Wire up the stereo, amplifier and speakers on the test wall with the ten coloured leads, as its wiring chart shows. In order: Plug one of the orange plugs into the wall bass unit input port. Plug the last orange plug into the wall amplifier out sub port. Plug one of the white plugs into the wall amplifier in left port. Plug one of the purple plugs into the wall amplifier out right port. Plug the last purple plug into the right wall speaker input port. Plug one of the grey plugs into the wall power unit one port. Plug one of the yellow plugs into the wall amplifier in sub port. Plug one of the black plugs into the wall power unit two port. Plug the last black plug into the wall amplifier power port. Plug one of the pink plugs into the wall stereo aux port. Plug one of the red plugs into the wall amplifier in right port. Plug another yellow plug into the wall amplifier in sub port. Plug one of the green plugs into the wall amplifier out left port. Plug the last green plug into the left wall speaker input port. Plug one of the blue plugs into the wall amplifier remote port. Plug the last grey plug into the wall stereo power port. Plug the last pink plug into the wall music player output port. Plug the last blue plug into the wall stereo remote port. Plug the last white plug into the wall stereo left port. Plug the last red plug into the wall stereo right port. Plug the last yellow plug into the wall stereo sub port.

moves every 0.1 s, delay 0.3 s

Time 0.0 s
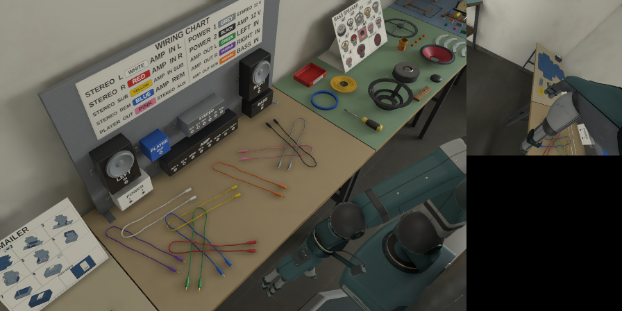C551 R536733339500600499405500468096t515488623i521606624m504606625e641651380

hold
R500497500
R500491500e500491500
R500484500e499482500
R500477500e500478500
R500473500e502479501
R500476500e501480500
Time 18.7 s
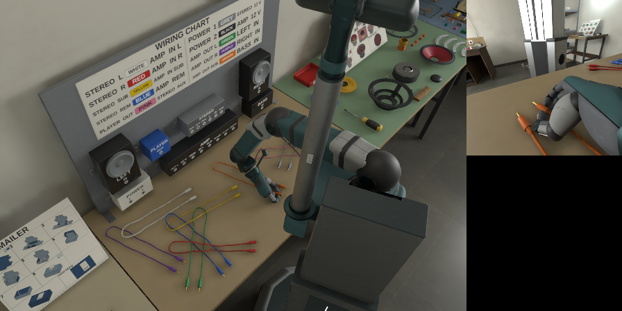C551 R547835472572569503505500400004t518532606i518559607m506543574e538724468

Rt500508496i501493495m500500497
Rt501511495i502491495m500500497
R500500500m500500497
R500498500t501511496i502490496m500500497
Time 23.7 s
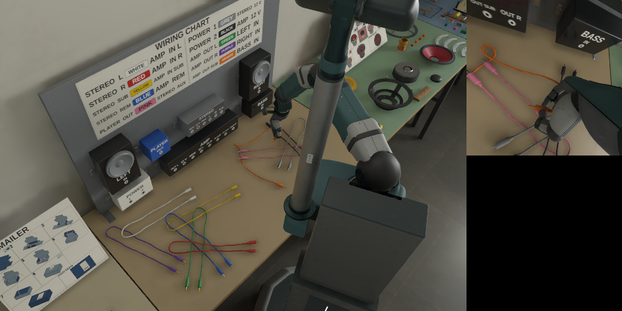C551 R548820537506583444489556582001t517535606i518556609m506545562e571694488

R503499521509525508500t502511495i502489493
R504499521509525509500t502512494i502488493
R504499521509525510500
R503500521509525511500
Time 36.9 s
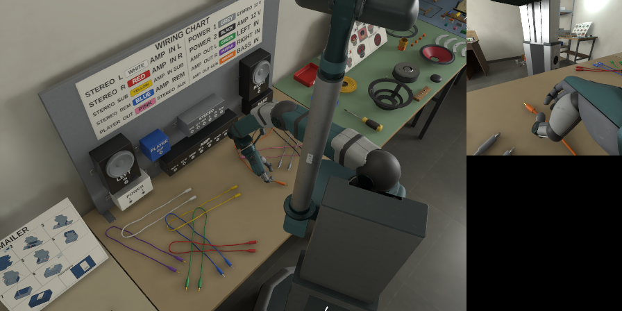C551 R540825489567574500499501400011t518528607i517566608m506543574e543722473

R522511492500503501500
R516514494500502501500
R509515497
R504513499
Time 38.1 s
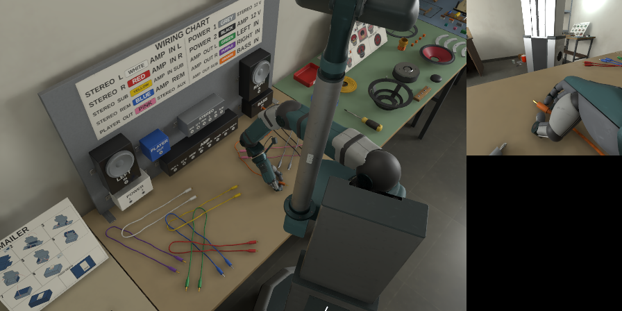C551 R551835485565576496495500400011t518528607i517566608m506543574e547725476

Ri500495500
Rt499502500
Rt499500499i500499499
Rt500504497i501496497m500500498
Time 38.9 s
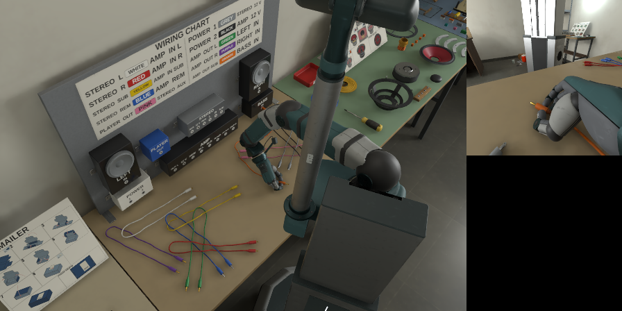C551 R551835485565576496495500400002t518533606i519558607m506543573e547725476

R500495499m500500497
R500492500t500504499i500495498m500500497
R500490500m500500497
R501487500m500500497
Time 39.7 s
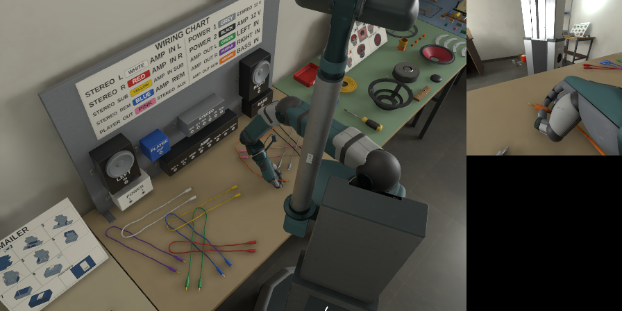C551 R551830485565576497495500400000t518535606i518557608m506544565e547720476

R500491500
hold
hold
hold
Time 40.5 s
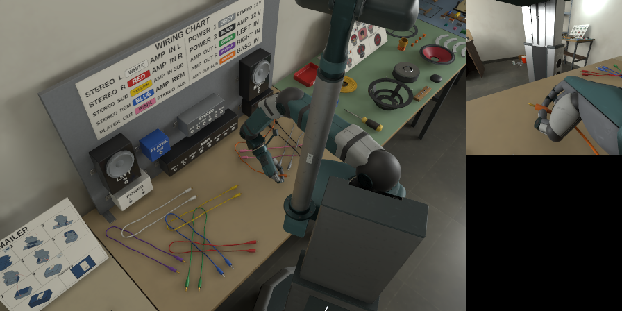C551 R551822485565576497495500400001t518535606i519556608m506545563e547712476

R491500508516513493500
R490500509517516492500
R489500510518518492500
R489500511518519493500
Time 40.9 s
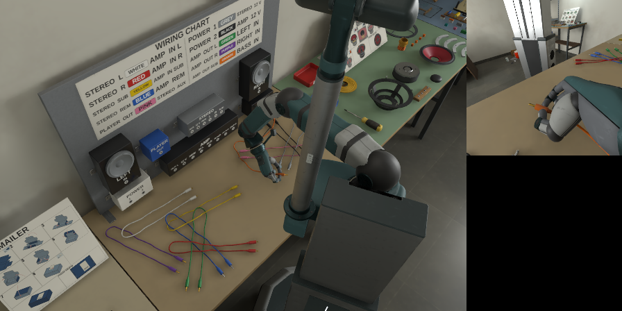C551 R549822487571570499483517403000t518535606i519556608m506545563e546711476

R490500511518520493500
R490500511517521493500
R490499511517521494500
R490499511516521495500
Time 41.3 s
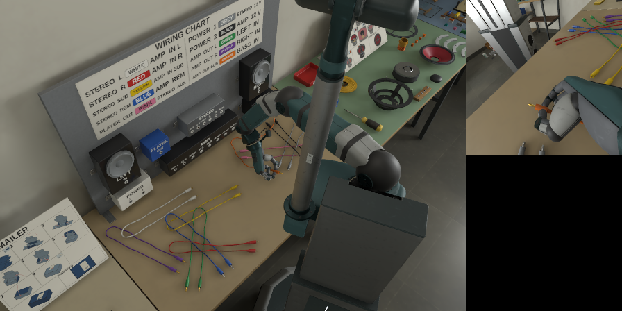C551 R544822492579561497463545419000t517535606i519556608m506545563e546710476

R491499512516522495500
R491499512515523496500
R491499511515524496500
R491499511514524497500t501505498
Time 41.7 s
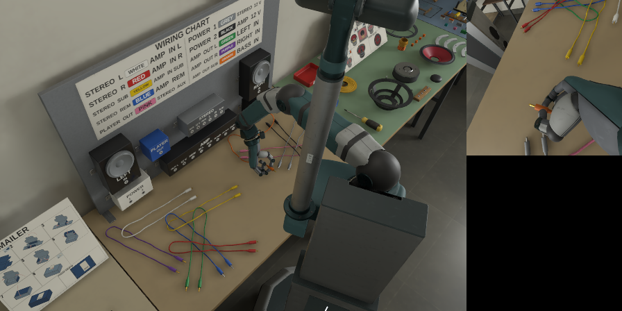C551 R539821496582555485447567448000t517535606i519556608m506545563e547708476

R491499511514524497500t501506497i501494496
R492499511513524498500t501507497i501493496
R492498511512524499500t502508496i502492495
R492498511512525499500t501509496i502491495
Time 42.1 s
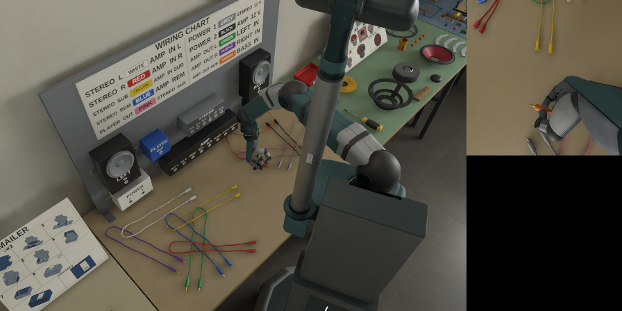C551 R535821500578554468439578486000t517535606i519556608m506545563e548705477

R492498511512526500500t501510495i502490494
R492498511511525500500
R492498511511525501500t502511495i502489494
R493498510510526501500
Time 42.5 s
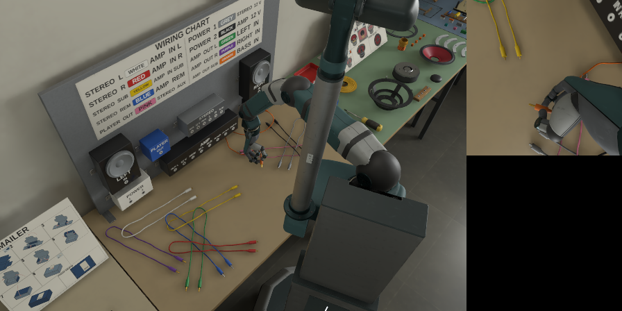C551 R531821505564560452444579524000t518535605i519556608m506545563e550701478

R493497510510526502500
R493498509510526503500
R493498509509526504500
R493499509508526504500
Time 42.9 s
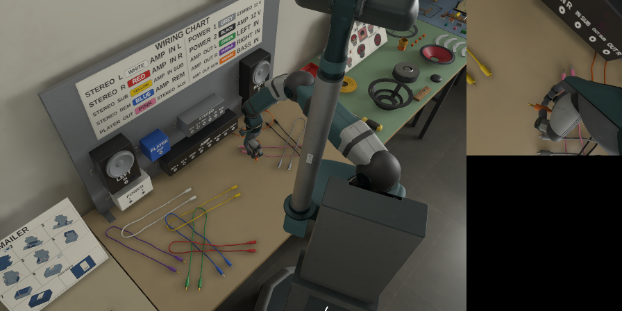C551 R526820509542569441459572556000t518535606i521556608m506545563e552696478

R492498509508526505500t502510495i499490494
R493498509508526506500t502511494i500489493
R493498509507527506500
R493499508506526507500t502510495i500489494
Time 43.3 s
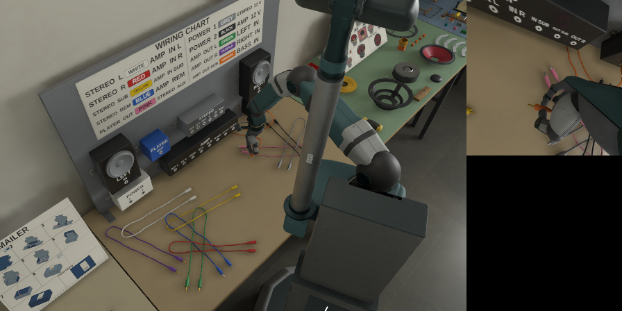C551 R522820513514579440483562577000t517535606i521556608m506545563e553691478

R493499508506526508500t502507496i494493495
R493499508506526509500t503508496i495492495
R493499508505526510500t503509495
R492499507505525511500t502511494i502490494
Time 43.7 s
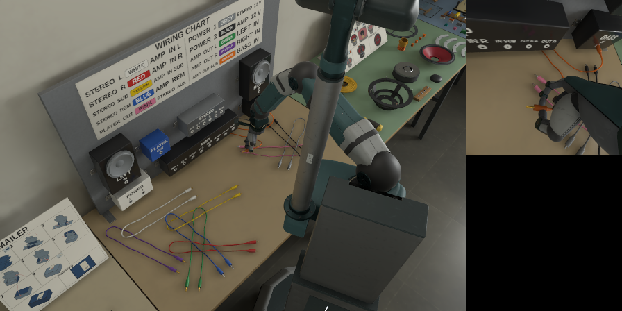C551 R517820517484584449510553584000t517535606i525556608m506545563e554688477

R492500507504525511500t502509495i502491495
R492500507503524512500t501506497i501495497
R492500507503523512500t501505498
R493501507502521512500
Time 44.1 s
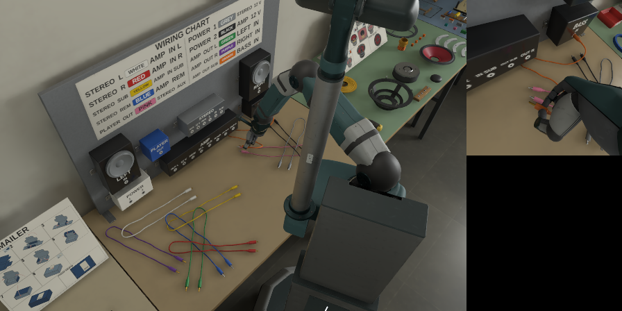C551 R513819522455583468535550579000t518535606i518556608m506545563e554686476

R493501507502518511500
R493501507501516510500
R489503511501512508500
R485506515501507506500
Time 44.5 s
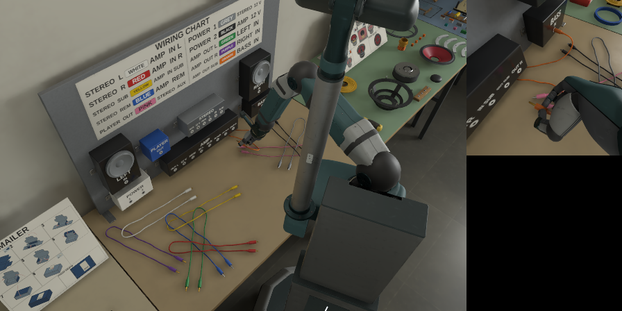C551 R508819526433574491552555566000t518535606i518556608m506545563e553687476

R485508515500503503500
R487507514
R491504510
R495503506
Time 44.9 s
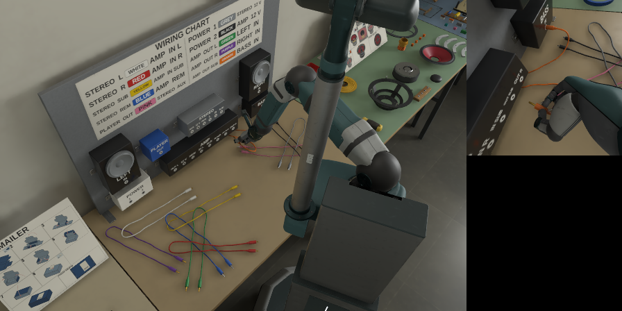C551 R503820531424565505556561557000t518535606i518556608m506545563e551692476

R497501504
R499501502
R500500501
hold
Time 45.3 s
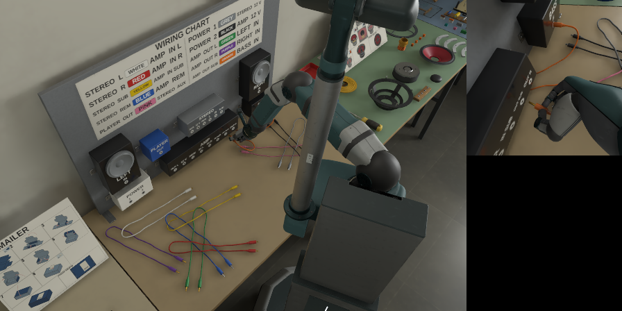C551 R498822536424564505556561556000t518535606i518556608m506545563e550697477

hold
hold
R498500501499495496500
R496500502498492494500
R496500503499494496500
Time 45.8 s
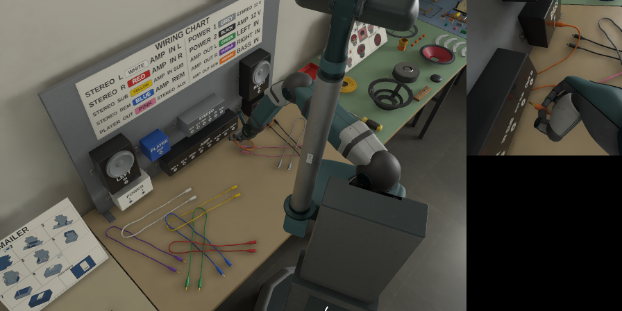C551 R498823536424564505556561556000t518535606i518556608m506545563e550697477

R497500503
R497500503
R497500503
R497498505
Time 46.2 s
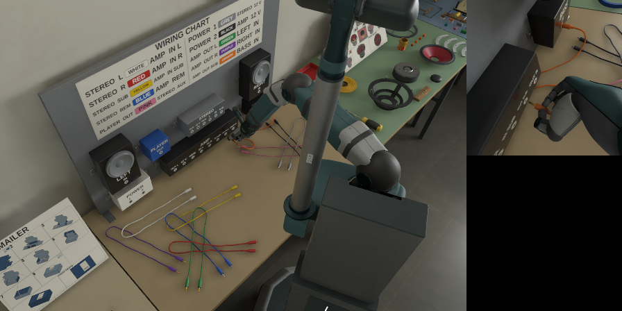C551 R497823537427569498555559560000t518535606i518556608m506545563e550698477

R497497506
R498498504500500500500
Ri501494497
Rt501507497i501493496
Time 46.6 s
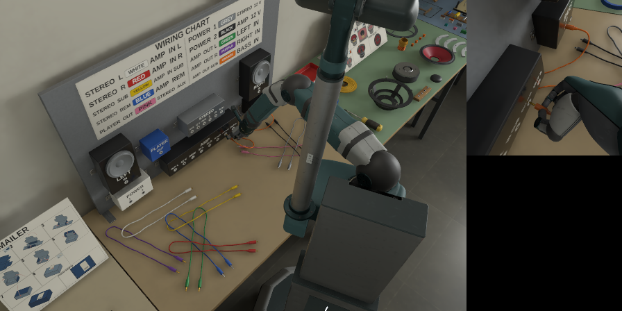C551 R495823539428569498554559560000t518535606i518556608m506545563e550700477

Rt501508496i501492495
R499499501t501511494i502489493
R498499501t503517490i504484489m500500501
R497499501t503520487i505481486
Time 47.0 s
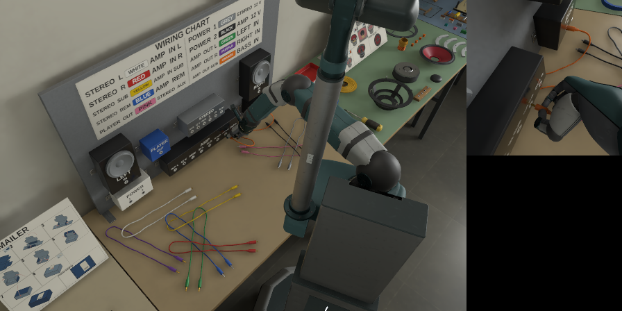C551 R495822539428569498555559560000t518535606i518556608m506545563e550700477

R496498503t503521487i505480486
R494497505m500501499
R494497507
R495497507i505479485
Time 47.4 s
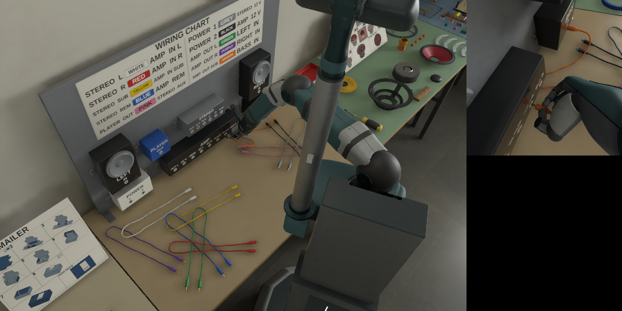C551 R495822539428569498555559560000t518536606i518557608m506545563e549700477

R494498507
R493499507
R492499506
R492498506
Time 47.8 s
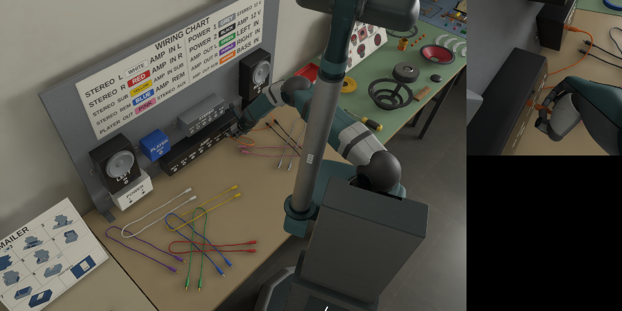C551 R494822541428569498555559559000t517536606i518557609m506545563e549701478

R492497506
R492496506
R493496506
R496497505
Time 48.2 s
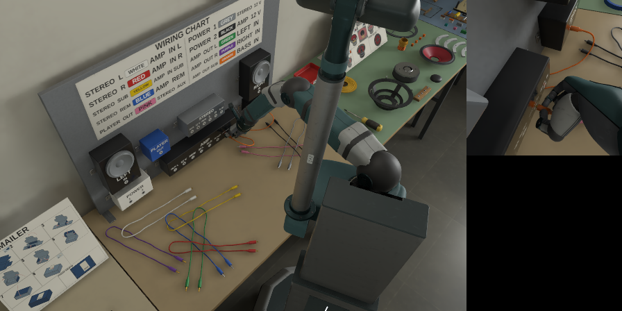C551 R493823541428569498555559559000t515536606i518557609m506546562e549703478

hold
R496497504
hold
hold
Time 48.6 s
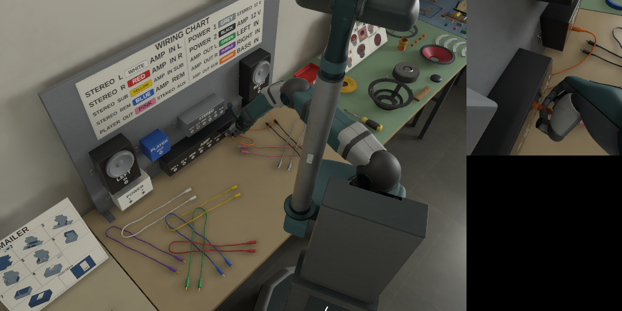C551 R492822542428569498555559559000t516536606i518557609m506546562e549703478

R498498502t504517490i504481487
R500499500t504515491i504483488
R501499499t503514492i503484489
Rt503513493i503485490
Ri503486491
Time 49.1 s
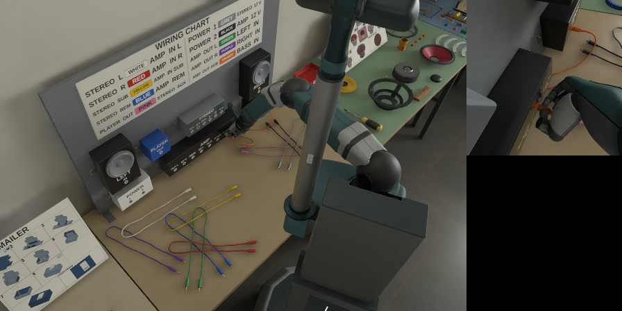C551 R492823542428569498555559559000t516536606i518557609m506546562e549703478

R499498500500500500500t502509495i502489493
Rt501503498i501496498
R499499501t500499500i500501500
Rt499497500i498503499
Rt499495500i499505499
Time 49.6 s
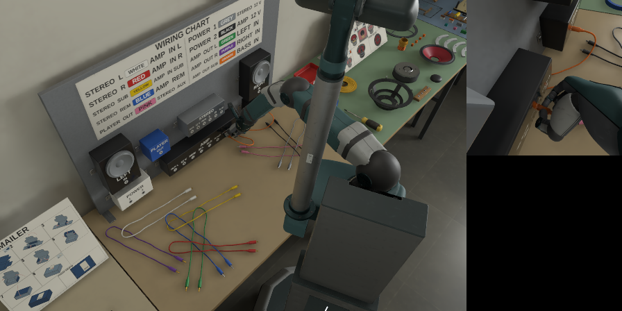C551 R492823542428569498555559559000t517536606i519557609m506546562e549702477

Rt500491500i499509499m500499505
Rt500495500i498506499m500499506
Ri499503499m500500506
R501499499t501501501m500500506
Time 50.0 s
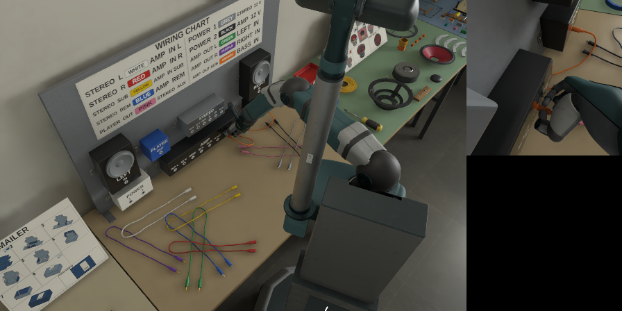C551 R492822542428569498555559560004t517533606i519560609m506546562e549703478

R504496500i500499500m500499505
R508492500500501500500m500499504
R512490500500502500500
R513487500500502500500
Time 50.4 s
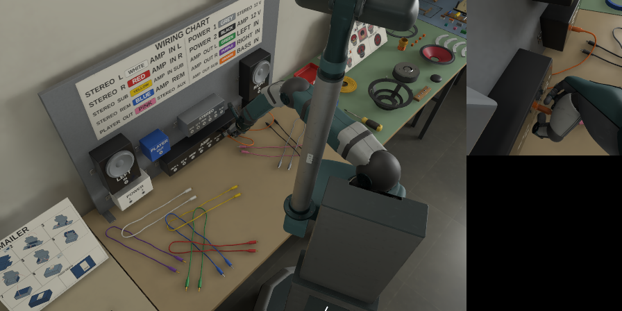C551 R492822542428569498555559560012t517528606i518566608m506545570e549702477

R513488500m500500501
R511489500500501500500
R507493500500501500500
hold
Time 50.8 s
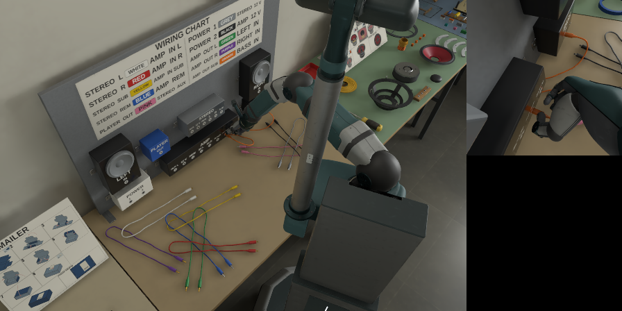C551 R497818542428569500556559558010t517529607i518565608m506544574e551697478

hold
hold
R497499493502496499500t500499500
R494499485504491499500
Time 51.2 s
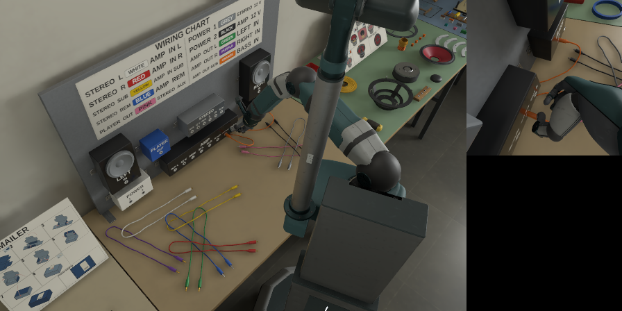C551 R500815542428569501557559558010t518529607i518565608m506544574e553693478

R491498478506487498500
R490498474507484497500
R488498470508481496500
R486497466509479496500
